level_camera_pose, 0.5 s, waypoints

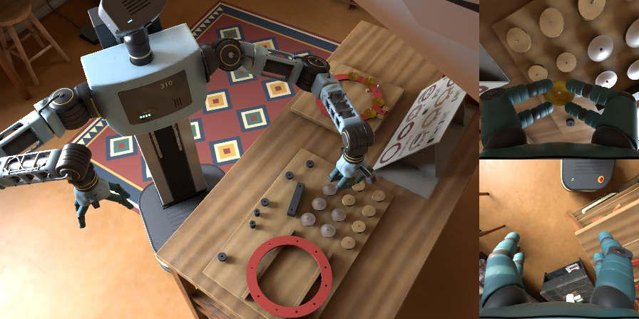R -439 1033 597, 0 100 0, 92 0 39, 112, tips 19 -66 131, 19 66 131, -19 66 131, -19 -66 131. L 246 1177 744, 2 100 0, -86 1 -51, 14, tips 19 15 109, 19 -15 109, -19 -16 109, -19 16 109. Base. Camera 1248, -6 81 58, 100 7 0
R390758399500600500592500539112t500500500i500500500m500500500r500500500 L562794436502600500414501449014t500500500i500500500m500500500r500500500 B500500500

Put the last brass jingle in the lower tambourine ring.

L557791487501600500413501452000t500497498i500504498m500504498r500496497
